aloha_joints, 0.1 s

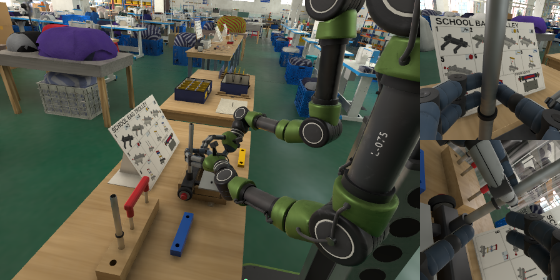R joints 42 -17 99 44 -101 -71, 399 -219 177, 69 71 -16, 44 -24 86, 33, tips 0 -26 145, 12 25 147, -12 25 147. L joints -44 -9 84 112 -27 -24, 452 -160 204, 87 -49 -9, -50 -87 -1, 9, tips 0 13 144, 12 -13 146, -12 -14 146. Torso joints 706. Base. Camera 280 582 685, 12 -87 -49, -98 -18 7
[-0.775, -0.160, 1.461, 1.953, -0.480, -0.414, 0.07, 0.000, 0.013, 0.144, 0.012, -0.013, 0.146, -0.012, -0.014, 0.146, 0.726, -0.296, 1.727, 0.769, -1.755, -1.235, 0.27, 0.000, -0.026, 0.145, 0.012, 0.025, 0.147, -0.012, 0.025, 0.147, 0.706, 0.000, 0.000, 0.000]

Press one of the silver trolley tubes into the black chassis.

[-0.777, -0.167, 1.476, 1.941, -0.476, -0.398, 0.00, 0.000, -0.014, 0.128, 0.012, 0.008, 0.135, -0.012, 0.010, 0.134, 0.727, -0.297, 1.728, 0.769, -1.755, -1.235, 0.27, 0.000, -0.026, 0.145, 0.012, 0.025, 0.146, -0.012, 0.025, 0.147, 0.707, 0.000, 0.000, 0.000]
